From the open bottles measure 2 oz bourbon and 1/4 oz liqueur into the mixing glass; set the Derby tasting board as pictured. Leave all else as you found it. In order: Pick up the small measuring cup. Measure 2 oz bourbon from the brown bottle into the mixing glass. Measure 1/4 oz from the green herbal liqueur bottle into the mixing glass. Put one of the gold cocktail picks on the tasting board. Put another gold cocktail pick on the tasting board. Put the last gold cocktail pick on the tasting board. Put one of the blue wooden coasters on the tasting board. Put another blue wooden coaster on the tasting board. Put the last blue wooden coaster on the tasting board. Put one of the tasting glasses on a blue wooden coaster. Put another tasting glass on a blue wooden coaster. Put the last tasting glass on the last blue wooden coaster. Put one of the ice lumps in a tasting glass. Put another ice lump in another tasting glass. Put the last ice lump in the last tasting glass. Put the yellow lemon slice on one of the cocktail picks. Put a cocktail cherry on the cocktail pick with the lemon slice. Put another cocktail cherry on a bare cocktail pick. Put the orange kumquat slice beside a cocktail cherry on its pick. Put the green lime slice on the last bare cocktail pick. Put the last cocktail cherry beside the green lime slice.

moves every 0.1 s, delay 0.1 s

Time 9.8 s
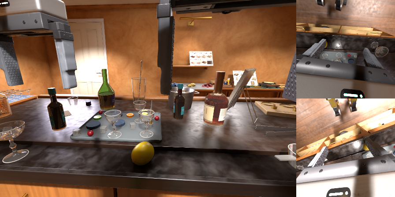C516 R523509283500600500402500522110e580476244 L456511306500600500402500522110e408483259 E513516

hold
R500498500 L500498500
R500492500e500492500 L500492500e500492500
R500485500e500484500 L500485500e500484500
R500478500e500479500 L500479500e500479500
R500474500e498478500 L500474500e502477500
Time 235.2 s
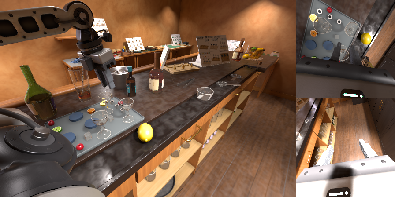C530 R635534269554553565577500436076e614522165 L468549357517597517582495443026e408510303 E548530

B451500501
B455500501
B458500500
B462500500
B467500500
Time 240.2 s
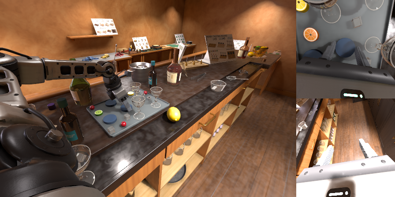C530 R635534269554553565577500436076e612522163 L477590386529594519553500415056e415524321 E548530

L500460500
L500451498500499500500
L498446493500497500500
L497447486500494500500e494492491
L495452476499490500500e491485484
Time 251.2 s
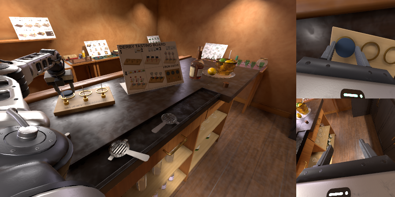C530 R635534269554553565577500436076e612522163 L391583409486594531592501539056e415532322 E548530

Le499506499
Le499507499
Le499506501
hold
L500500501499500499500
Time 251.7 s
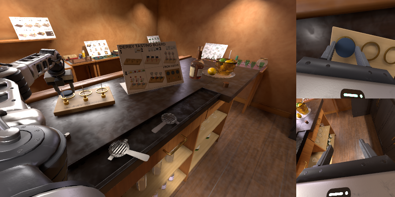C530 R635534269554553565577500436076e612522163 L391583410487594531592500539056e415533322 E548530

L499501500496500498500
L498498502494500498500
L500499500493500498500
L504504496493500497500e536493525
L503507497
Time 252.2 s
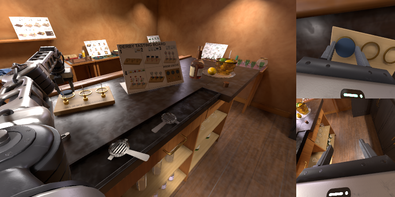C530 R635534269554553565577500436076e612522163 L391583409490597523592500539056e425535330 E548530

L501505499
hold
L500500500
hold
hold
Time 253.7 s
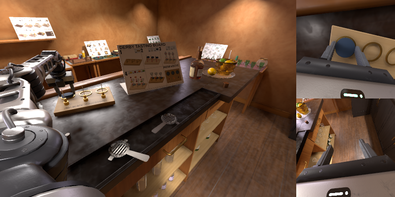C530 R635534269554553565577500436076e612522163 L391586410489596526592500539056e421535327 E548530

L500501499504500502500e486491487
L500502499504500502500
hold
L501501500501500500500
hold
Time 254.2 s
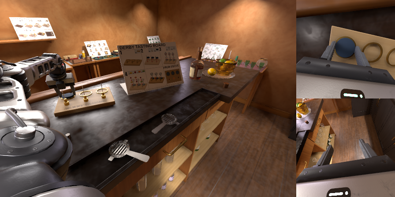C530 R635535269554553565577500436076e612522163 L391587410487594531592500539056e416533323 E548530

hold
L499500499500500500513
hold
L500500500
hold
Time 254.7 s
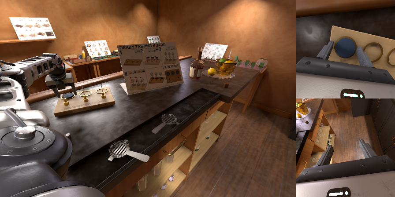C530 R635535269554553565577500436076e612522163 L391587409487594531592500539069e415533322 E548530

L501498500
L500490500
L502481499
L511471494500502500500
L520464488500503500500
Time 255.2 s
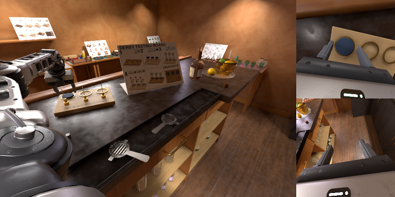C530 R635535269554553565577500436076e612522163 L392582409487594531592500539069e415532322 E548530

L525460484500504500500
L528460483500505500500
L530460482500505500500
L530460482500505499500e494493492
L530460482499505499500e497498494
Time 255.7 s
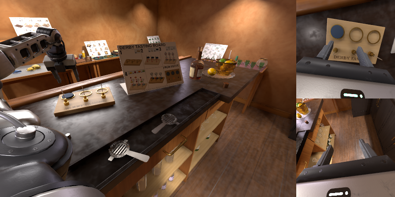C530 R635535269554553565577500436076e612522163 L406560401489594533595500531069e408525313 E548530

L530460482500505500500
L531461483500504500500
L530461482499504500500
L530461482499505499500e506489505
L530461483499505499500e506476499
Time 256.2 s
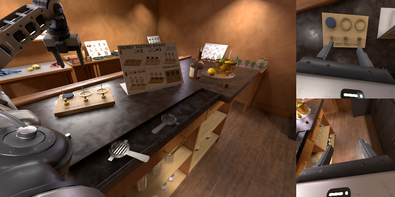C530 R635535269554553565577500436076e612522163 L422539391491594534597501523069e408523312 E548530

L529460482500505500500e506465493
L529462483500505500500e508459489
L525467486500504499500e509460486
L519476490500503499500e509467487
L510487495e505482492
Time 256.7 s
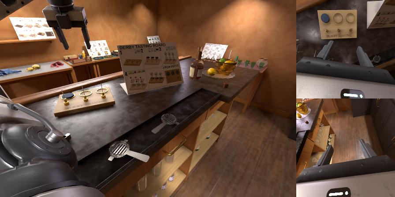C530 R635535269554553565577500436076e612522163 L437519383494594534599501515069e412506309 E548530

hold
hold
hold
L500500500
B498500500
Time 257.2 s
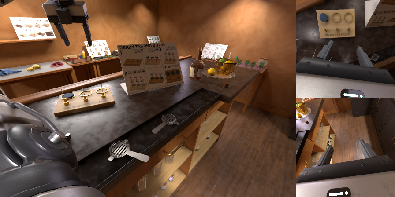C530 R635535269554553565577500436076e612522163 L438518382495594534599500514069e414501307 E548530

B493500500
B488500500
B482500500
B478500500
B473500501
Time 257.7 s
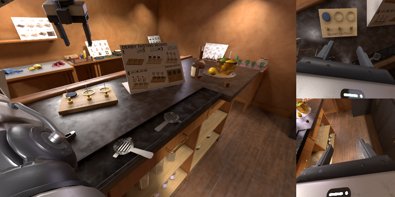C530 R635535269554553565577500436076e613522164 L438518382495594534599500515069e414501307 E548530

B469500501
B464500500
B460500500
B456500500
B452500501
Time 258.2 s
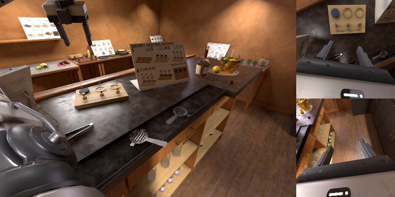C530 R635535269554553565577500436076e614522164 L438518382495594534599500515069e415501308 E548530

B448500501
B444500501
B441500500
B438500500
B436500501
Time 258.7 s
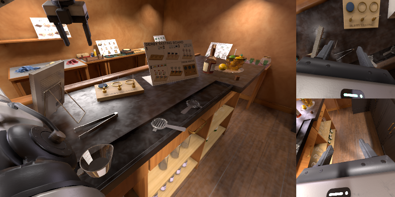C530 R635535269554553565577500436076e615522165 L438518382495594534599500515069e416501309 E548530

B433500501
B431500501
B429500501
B427500501
B425500500
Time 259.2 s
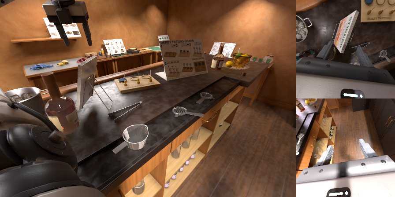C530 R635535269554553565577500436076e615522165 L438518382495594534599500515069e416501309 E548530

B424500500
B424500501
B424500501
B424500501
B424500501
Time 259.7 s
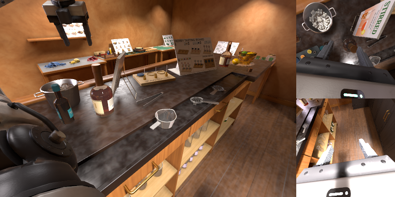C530 R635535269554553565577500436076e615522166 L438518382495594534599500514069e417501309 E548530

B424500501
B425500501
B426500501
B428500501
B430500500
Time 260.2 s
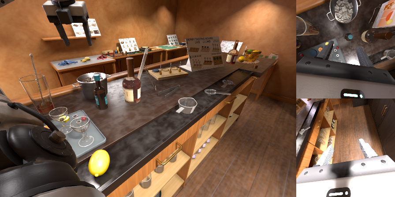C530 R635535269554553565577500436076e615522165 L438518382495594534599500514069e416501309 E548530

B432500500
B434500501
B437500501
B440500501
B443500500
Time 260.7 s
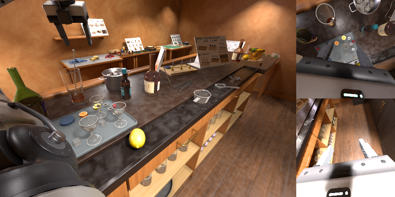C530 R635535269554553565577500436076e615522165 L438518382495594534599500514069e416501309 E548530

B446500500
B450500500
B454499501
B459499501
B463500501
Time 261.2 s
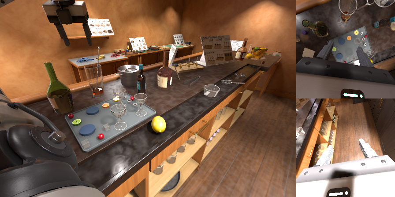C530 R635535269554553565577500436076e614522164 L438518382495594534599500514069e415501308 E548530

B467501500
B471500500
B476500500
B481500500
B485500500
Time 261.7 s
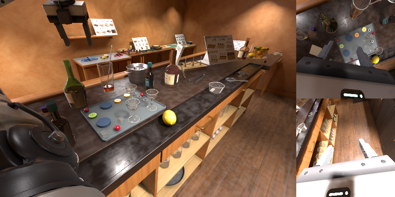C530 R635535269554553565577500436076e613522164 L438517382495594534599500514069e414501307 E548530

B490500500
hold
hold
hold
hold
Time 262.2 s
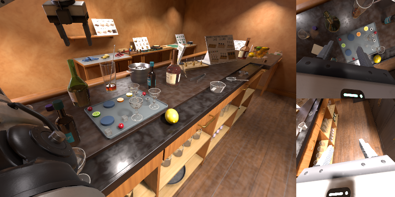C530 R635535269554553565577500436076e612522163 L438518382495594534599500514069e413501306 E548530

hold
L503511502500501500503
L506524506
L508537509500502500500
L510544510500502500500
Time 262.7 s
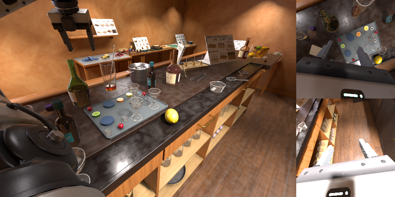C530 R635535269554553565577500436076e612522163 L440524384495594534599500513072e412504307 E548530

L512547510500502500500
L512547510500503500500
L511547510500503500500
L511547510500502500500
L511547510500502500500
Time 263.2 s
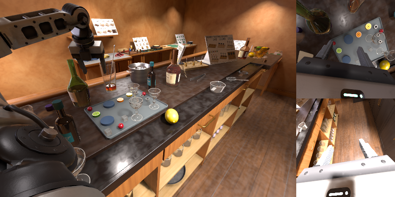C530 R635535269554553565577500436076e612522163 L446549389497594534600500509072e410513310 E548530

L512547510500503500500
L511547510500503500500
L511546509500502500500
L509539508500502500500
L507529506
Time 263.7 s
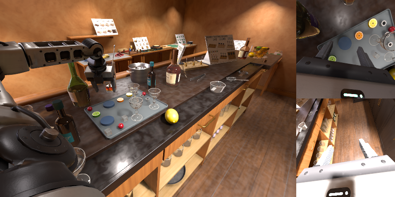C530 R635535269554553565577500436076e612522163 L452574394498594534600500504072e412519315 E548530

L503515503
hold
L500500500
hold
L500501500
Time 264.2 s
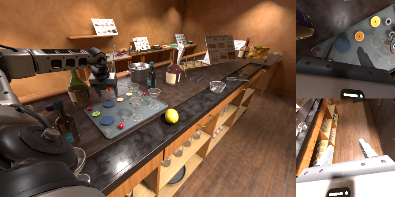C530 R635535269554553565577500436076e612522163 L453580396498594534600500504072e413521318 E548530

L498507500500501499500
L497514499
L497518499
L498519500
L499518500
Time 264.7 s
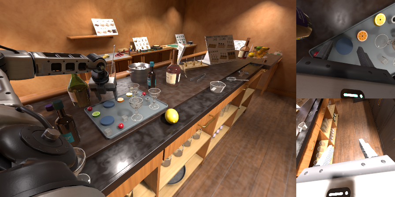C530 R635535269554553565577500436076e612522163 L452586395499594534600500503072e413521317 E548530

L500515500
L500509500
hold
hold
L500499499500500500482
